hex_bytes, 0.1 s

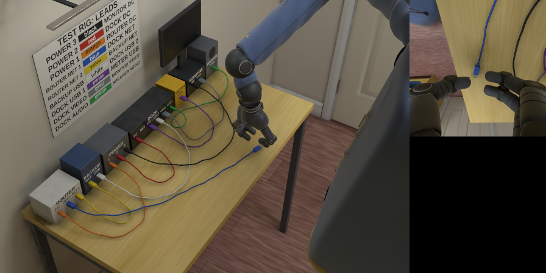R 180 1314 1356, 16 97 19, -76 0 65, 25, tips 0 -25 159, 15 23 160, -15 23 160. Base. Camera 1370, 0 69 72, 100 0 0

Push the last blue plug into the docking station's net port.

7F97FB801800800800D4F800800800800800800800800800800800800
